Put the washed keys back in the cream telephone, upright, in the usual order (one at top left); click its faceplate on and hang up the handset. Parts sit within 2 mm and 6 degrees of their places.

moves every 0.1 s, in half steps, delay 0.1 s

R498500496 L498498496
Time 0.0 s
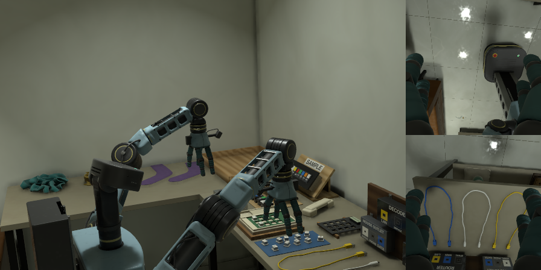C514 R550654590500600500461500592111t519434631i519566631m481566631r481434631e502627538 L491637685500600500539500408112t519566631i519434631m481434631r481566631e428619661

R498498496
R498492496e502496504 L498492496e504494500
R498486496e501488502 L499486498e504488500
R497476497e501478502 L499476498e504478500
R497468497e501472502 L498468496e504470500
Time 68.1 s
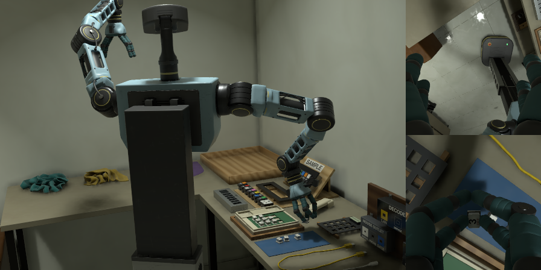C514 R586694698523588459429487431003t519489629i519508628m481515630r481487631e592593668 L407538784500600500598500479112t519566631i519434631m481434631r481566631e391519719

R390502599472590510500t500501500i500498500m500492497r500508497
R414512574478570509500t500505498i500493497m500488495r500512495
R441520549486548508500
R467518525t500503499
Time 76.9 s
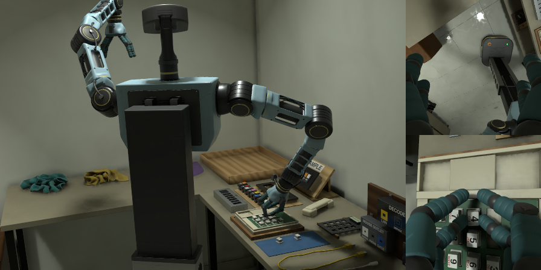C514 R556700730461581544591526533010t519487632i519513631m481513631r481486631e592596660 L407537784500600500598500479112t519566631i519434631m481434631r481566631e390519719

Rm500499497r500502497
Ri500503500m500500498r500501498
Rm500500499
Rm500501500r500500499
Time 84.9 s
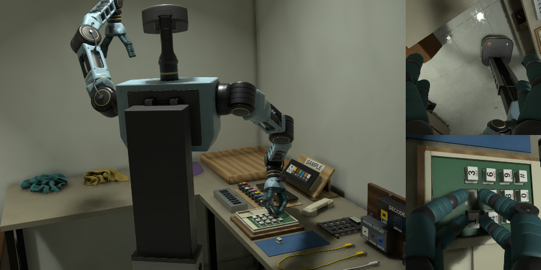C514 R564700728495581442407475473009t519487631i519512631m481514631r481487631e567609698 L407537784500600500598500479112t519566631i519434631m481434631r481566631e390519719

Rm500498498r500500498
Rm500499498r500500498
Rr500500499
Rm500501499r500499500
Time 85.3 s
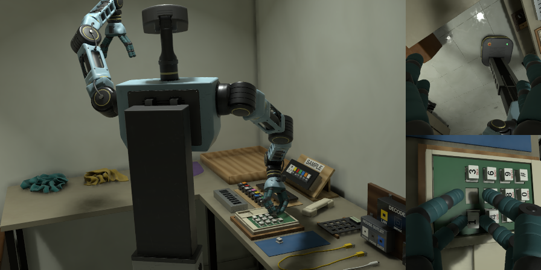C514 R564700728495581442407475472020t519481631i519518631m481515630r481485630e566609699 L407538784500600500598500479112t519566631i519434631m481434631r481566631e390519719

hold
Rm500502500r500498500
Rm500503501r500497501
hold
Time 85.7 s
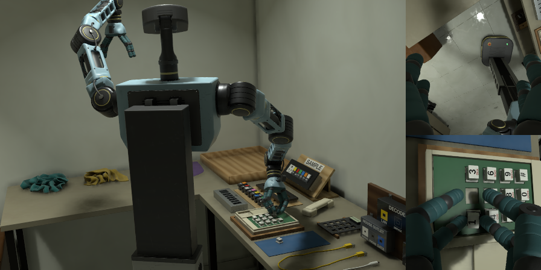C514 R564700728495581442407475472021t519481631i519518631m481516630r481484630e566609699 L407537784500600500598500479112t519566631i519434631m481434631r481566631e390519719

hold
R499484494r500498501
R500470485502500499500m500501501r500498501
R499464452507494495500
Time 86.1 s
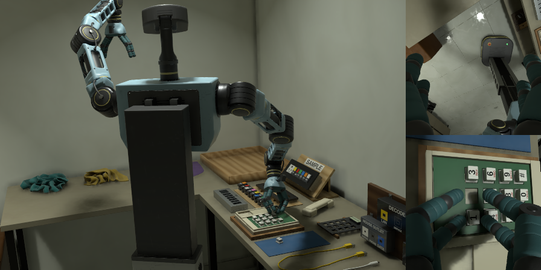C514 R564698728496581442407475472021t519481631i519518631m481518631r481482631e568608697 L407538784500600500598500479112t519566631i519434631m481434631r481566631e390519719

R498468414514488492500e596456420
R496478373519484490500
R494488348523480488500
R492494334523480488500
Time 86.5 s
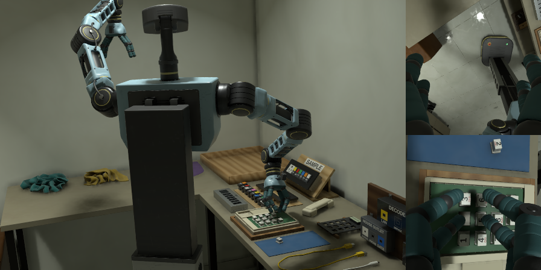C514 R564694715504586449408483464021t519481631i519518631m481519631r481481631e580603687 L407538784500600500598500479112t519566631i519434631m481434631r481566631e390519718

R490500335525480487500
R489514346524480490500
R490526365520482491500
R492538404513488495500
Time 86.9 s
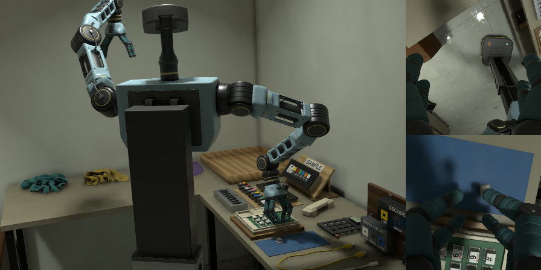C514 R563696687517592464413497451021t519481631i519518631m481519631r481481631e592595664 L407537784500600500598500479112t519566631i519434631m481434631r481566631e390519719

R495540441507494497500
R497530473
hold
hold
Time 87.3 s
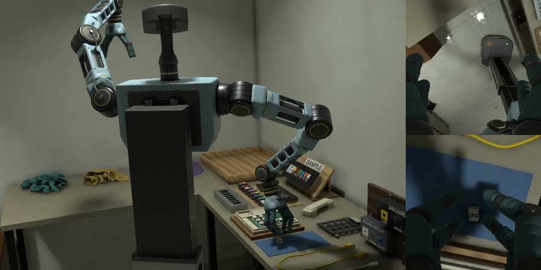C514 R562701680519593468414500449021t519481631i519518631m481519631r481481631e592596662 L407538784500600500598500479112t519566631i519434631m481434631r481566631e390519719

hold
hold
R499512498502498499500
R499526498502496499500
